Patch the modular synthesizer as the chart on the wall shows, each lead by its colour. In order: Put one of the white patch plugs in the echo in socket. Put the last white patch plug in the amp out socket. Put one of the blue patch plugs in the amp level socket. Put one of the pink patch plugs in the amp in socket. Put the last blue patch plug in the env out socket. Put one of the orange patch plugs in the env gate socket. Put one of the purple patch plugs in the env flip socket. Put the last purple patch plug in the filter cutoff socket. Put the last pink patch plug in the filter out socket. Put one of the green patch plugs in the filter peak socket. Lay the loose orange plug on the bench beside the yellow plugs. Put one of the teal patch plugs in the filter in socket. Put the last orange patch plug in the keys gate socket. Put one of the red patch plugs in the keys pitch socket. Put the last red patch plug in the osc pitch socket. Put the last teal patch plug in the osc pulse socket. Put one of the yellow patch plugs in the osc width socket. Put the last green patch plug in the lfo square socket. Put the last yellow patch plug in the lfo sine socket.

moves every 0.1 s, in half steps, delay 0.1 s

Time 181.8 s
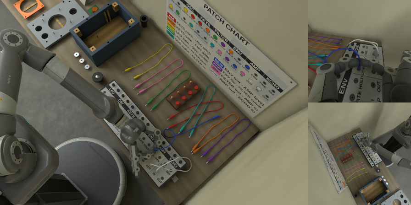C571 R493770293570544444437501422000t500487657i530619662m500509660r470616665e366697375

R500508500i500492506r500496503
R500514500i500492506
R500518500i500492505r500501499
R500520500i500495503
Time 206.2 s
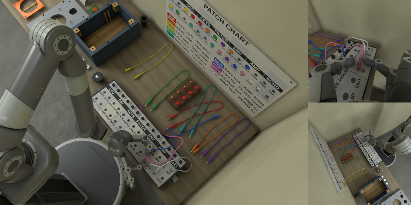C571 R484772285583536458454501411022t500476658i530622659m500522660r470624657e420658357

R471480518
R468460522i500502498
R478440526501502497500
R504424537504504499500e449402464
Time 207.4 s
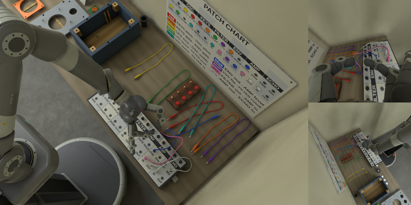C571 R496748312566551446426537444022t500476658i530624657m500521660r470625657e410623338

R560484560541538494500
R558486559541536494500
R560486558541536494500
R559488556541536494500
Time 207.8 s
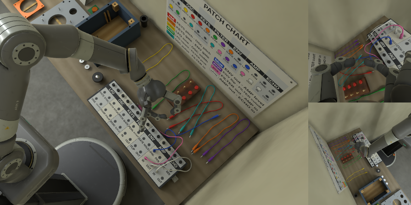C571 R509745326552566446416552482022t500476658i530624657m500521660r470625657e417623333

R562494553541536494500e549516476
R566508542541536494500e567522463
R568520529541538494500e577528450
R563534513543538494500e578530441
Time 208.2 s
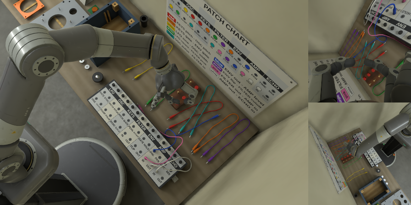C571 R522744338541580456420555524022t500476658i530624657m500521660r470625657e429627328

R559544502542538492500e574530432
R553550492540536493500e568530428
R551552486543536494500e564532423
R548554485543536494500e559536421
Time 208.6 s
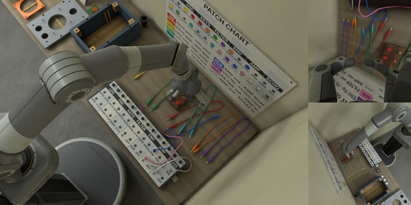C571 R536753340534589471435545562022t500476658i530624657m500521660r470625657e445635314

R548556485543536494500e556540419
R549556487543536494500e547542429
R549556487542538492500e541544434
R544556487542538492500e535544441
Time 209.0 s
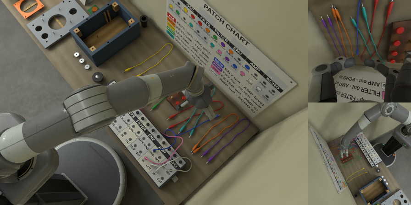C571 R547765338532594491459523588022t500476658i530624657m500521660r470625657e457644298

R540554488538534493500
R535546490533528496500
R523534493525520497500
R509518496
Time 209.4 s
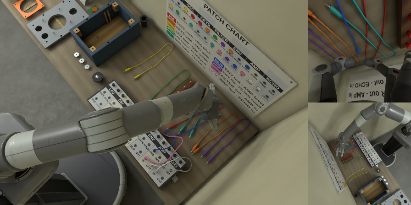C571 R557776335536593508486497599022t500476658i530624657m500521660r470625657e464653288

hold
hold
hold
hold
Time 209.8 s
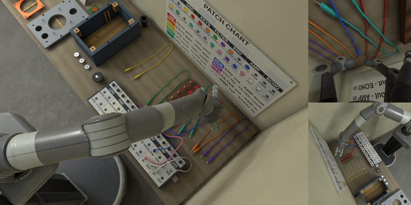C571 R559778335537592511489492599022t500476658i530624657m500521660r470625657e464655287

R504516500502498499500
R512534502501494497500
R513544501499492498500
R512544502500492500500
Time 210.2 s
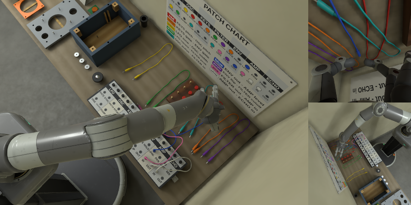C571 R560781335538592513487492599022t500476658i530624657m500521660r470625657e466658286

R508534499
R504524499
R502516499
R500512500
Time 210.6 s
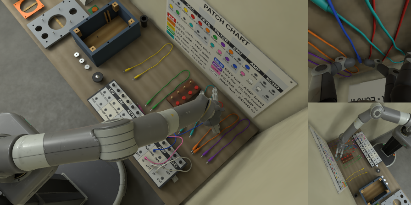C571 R562789335537592514484492598022t500476658i530624657m500521660r470625657e468666286

hold
Rt500500501
hold
hold
Rt500504501m500495500
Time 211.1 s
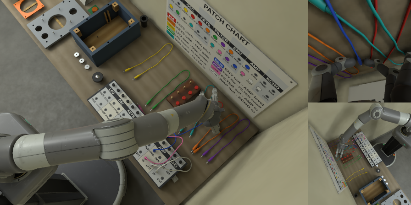C571 R562790335538592514484492598021t500477657i530624657m500521660r470625657e468667286

hold
R499504503t500504501m500494500
Rt500503501m500494500
Rt500503501m500494500
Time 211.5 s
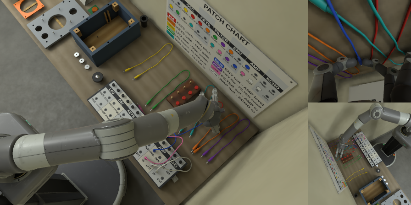C571 R562790335538592514484492598012t500481657i530624657m500516661r470625657e468666286

Rt500503500m500494499
Rt500504500m500494499
Rt500501499m500496498
Rt500502499i500496503m500495497r500496503
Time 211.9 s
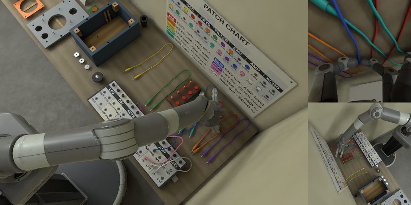C571 R562790335538592514484492598004t500483658i530624657m500511661r470625657e468666286

Rt500503499i500494505m500494497r500494505
R499502503t500503499i500494505m500494497r500494505
R499498503t500504499i500494505m500493497r500495504
R498494501t500505498i500493505m500492496r500494504
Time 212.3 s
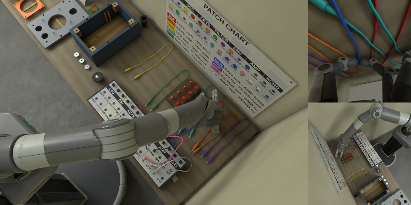C571 R562790335538592514484492598004t500483658i530620661m500510660r470619662e468667286

R497488499i500493505r500494504
R497480499t500506497i500493505m500491495r500495504
R497474499i500493505m500490495r500495503
R497472499i500492505r500493505
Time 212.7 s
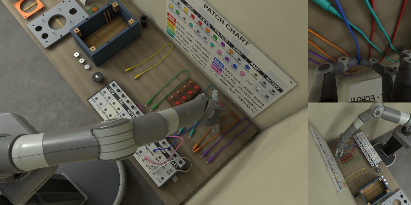C571 R561787335538592514484492598003t500483658i530612667m500510660r470612666e468664286

R497472497i500492505r500492505
R497480499i500492505r500492505
R500490500i500492504r500492505
Rr500492504
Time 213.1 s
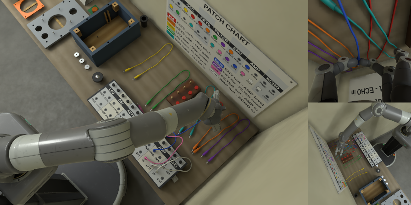C571 R561782335538592514484492598003t500483658i530602673m500509661r470603672e466660285

Ri500496502
R498500501i500497501
R492480497497498499500t500509495m500487492
R482448492491492499500m500486491r500499500
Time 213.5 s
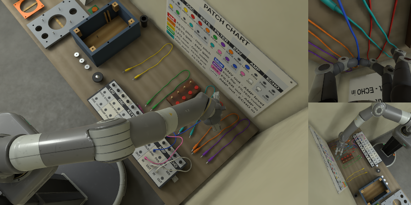C571 R561782335538592514483492598003t500483658i530596676m500509661r470596676e466660285

R470420488480484497500t500510494m500484490
R462406485466474496500
R459400484457468496500t500512493m500481488
R457396483453466495500m500481487
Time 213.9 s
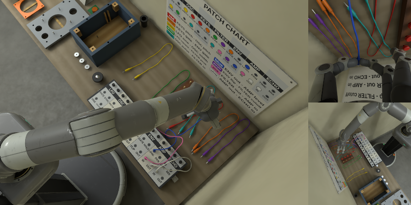C571 R554764332539592502468511594003t500483658i530595676m500509661r470595676e460645287

R445404477452466498500t500514492i500502499m500480486r500502500
R430420470451468502500i500503499m500479486r500503499
R417448464451470507500i500504498m500478485r500504498
R411478460451472511500t500515491i500504498r500503498e461462520
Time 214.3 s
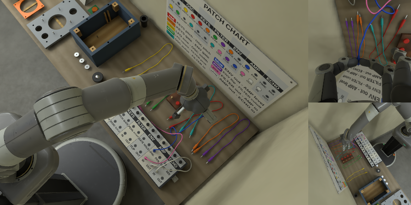C571 R540745325543588481447542574003t500483659i530598675m500509661r470598675e447627292

R409498461450472516500m500477484e472478522
R410508463449472518500t500516490m500476483e478486526
R410512463449472518500e483492528
R411514465452472519500m500475482
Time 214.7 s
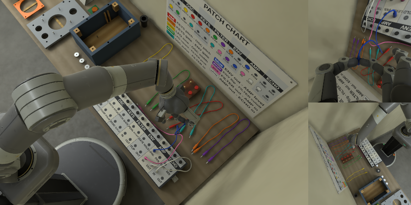C571 R520744316540582458428556541003t500484659i530600673m500510661r470600673e439621297

R412514464452472521500t500517489i500499501m500474481r500499501
R417514464452472521500
R419514465452472521500
R420514467452470521500t500518488i500498501m500472480r500498501e499512535
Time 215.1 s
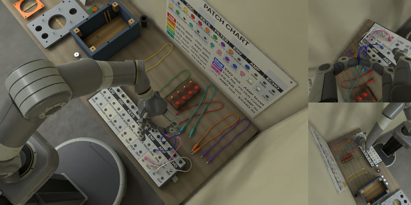C571 R501747308541569441415552503003t500484659i530600674m500510661r470600674e435619303

R425514468452470521500e503516533
R429514468454472520500t500519487i500497501m500471478r500497501
R432518471455472522500
R438522473455472522500i500497501r500498501
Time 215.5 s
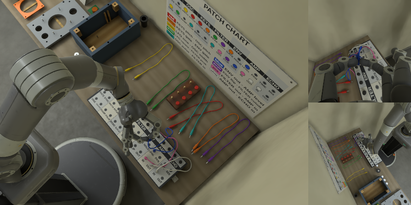C571 R487749301546555430412536471003t500483659i530598675m500509661r470598675e435622311

R450526477454472520500t500518488i500498501m500473479r500498501
R464528480455472518500t500515490i500497501m500477483r500497501e521560558
R479536485467478513500t500517489i500498501m500474481r500498501e526562548
R492548486483492507500t500519488i500499500m500472479e527560535
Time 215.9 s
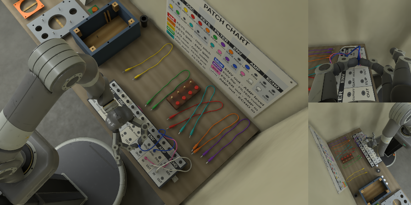C571 R475755296556536426419505441003t500483659i530594676m500509661r470594676e438632323

R500552489496500501500m500473479e524552523
R503544492t500515490i500497501m500477484r500497501e520538512
R502528495t500513491i500498501m500479486r500498501e513526506
R499512498i500499501m500480486
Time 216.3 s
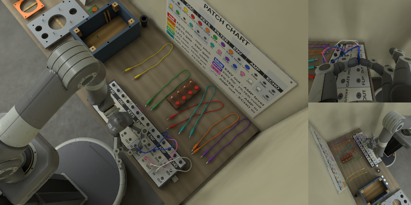C571 R475765293557534425420501440003t500484659i530592677m500509661r470593677e443644329

R500502500t500510494m500485490
Ri500501500r500501500
Rr500501499
R500506500i500502499r500501499
R499518503500498500500
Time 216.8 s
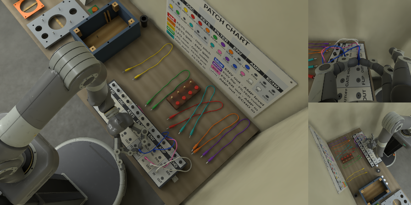C571 R475766293557534425420501440003t500484659i530593677m500509661r470593677e443645329

R500524504
R501520502
R501514497
R500512496
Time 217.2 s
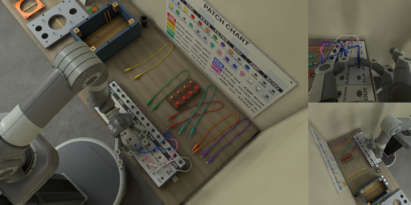C571 R476770294557534426421501439003t500484659i530594676m500509661r470593676e444649331

R501510497
R502506499
R500504500t500511493m500483489r500501500
R500504500t500513492m500481487
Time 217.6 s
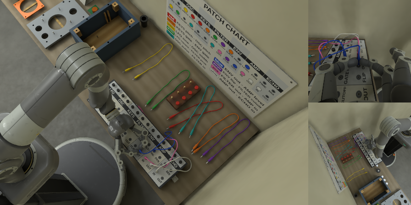C571 R476772293557534426421501439003t500484659i530594676m500510661r470593676e445651332

R501506502t500514491m500478485
R500508500t500516489m500476482e509506494
R500506500t500518488m500473480
R500506500t500519486m500471477
